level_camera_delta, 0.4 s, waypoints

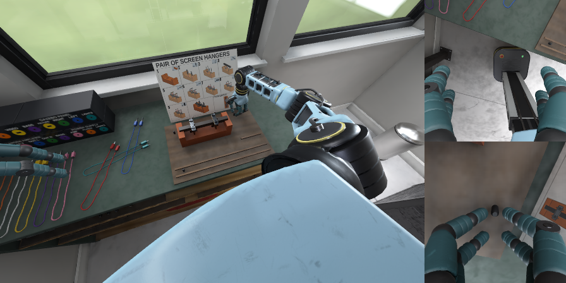R 143 597 568, 0 100 0, -54 0 84, 17, tips 18 -17 131, 19 17 131, -19 16 131, -19 -17 131. L -342 250 62, 0 100 0, 81 0 59, 112, tips 19 66 131, 19 -66 131, -19 -66 131, -19 66 131. Base. Head -36 58. Camera 630, 0 85 52, 100 0 0

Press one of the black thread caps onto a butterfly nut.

R500506501500500501501i500500500m500500500r500500500 L500500500 B500500500
